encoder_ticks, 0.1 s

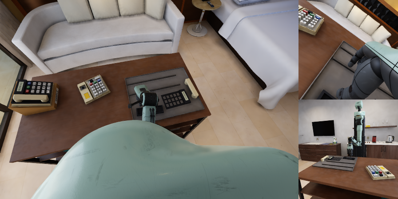R joints 23 -5 121 16 -76 -15, 526 -107 890, 10 6 -99, 99 -9 9, 46, tips 20 12 148, 20 100 150, 8 52 89, -13 49 79. Torso joints 683. Base. Head -20 60. Camera 92 -23 1646, 46 -17 -87, -35 -94 0
2315,1992,3424,2228,1179,1877,46,20,12,148,20,100,150,8,52,89,-13,49,79,683,0,0,2048,1818,2736

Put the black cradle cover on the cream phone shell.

2419,1966,3453,2281,1127,1849,46,20,12,148,20,101,150,8,52,90,-13,49,79,683,0,0,2048,1818,2736
